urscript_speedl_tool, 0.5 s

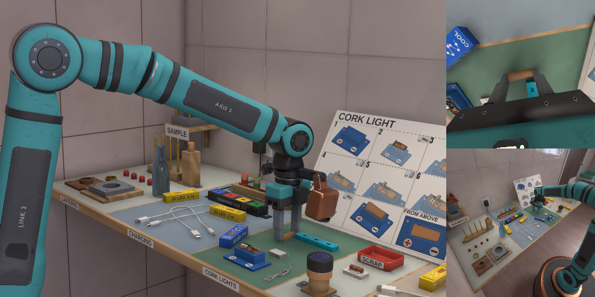R 154 476 1263, 1 100 0, 71 -1 71, 50. Camera 491, 0 22 98, 100 -1 0

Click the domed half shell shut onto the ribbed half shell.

speedl(in_tool([-0.011, -0.050, -0.092, 0.01, 0.00, 0.52]), a=5)
rq_move(148)
